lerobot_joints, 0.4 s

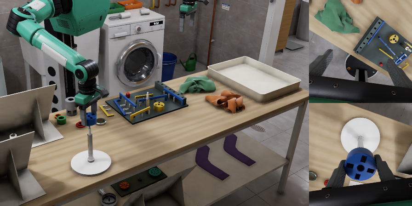R joints 101 65 -122 67 -77 71 -5, 615 -638 226, 1 -1 -100, 6 -100 1, 57. L joints 98 31 -86 85 96 -98 55, 653 148 416, 0 0 -100, 0 -100 0, 110. Torso joints 761. Base. Camera 1459 -1650 1017, -42 77 -48, 87 50 4
{"right_j1.pos": 101.2, "right_j2.pos": 64.8, "right_j3.pos": -122.1, "right_j4.pos": 66.5, "right_j5.pos": -76.7, "right_j6.pos": 71.1, "right_j7.pos": -4.8, "right_grip.pos": 51, "left_j1.pos": 98.0, "left_j2.pos": 30.8, "left_j3.pos": -86.5, "left_j4.pos": 85.0, "left_j5.pos": 96.1, "left_j6.pos": -98.1, "left_j7.pos": 55.0, "left_grip.pos": 100, "t1.pos": 761.4, "forward.pos": 0.0, "left.pos": 0.0, "turn_left.pos": 0.0}

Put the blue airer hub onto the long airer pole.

{"right_j1.pos": 100.0, "right_j2.pos": 64.5, "right_j3.pos": -122.0, "right_j4.pos": 66.1, "right_j5.pos": -76.5, "right_j6.pos": 70.1, "right_j7.pos": -5.0, "right_grip.pos": 43, "left_j1.pos": 98.0, "left_j2.pos": 30.8, "left_j3.pos": -86.5, "left_j4.pos": 85.0, "left_j5.pos": 96.1, "left_j6.pos": -98.1, "left_j7.pos": 55.0, "left_grip.pos": 100, "t1.pos": 761.4, "forward.pos": -0.1, "left.pos": 0.0, "turn_left.pos": 0.0}
